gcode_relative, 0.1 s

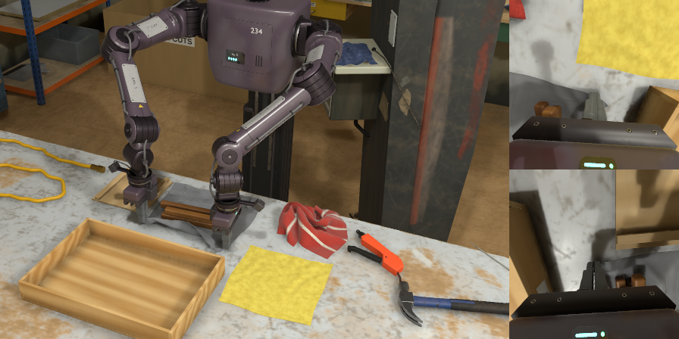R 563 -138 27, 0 0 -100, -100 0 0, 2. L 566 128 18, 1 0 -100, 100 8 1, 0. Base. Camera 1834 669 1114, -80 -29 -53, -37 93 3

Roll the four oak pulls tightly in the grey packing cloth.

T1 G91 G1 X0.0 Y0.0 Z0.0 A0.0 B0.0 C0.0 S4.0
T2 G91 G1 X-0.5 Y0.3 Z8.1 A0.0 B0.0 C0.0 S1.0
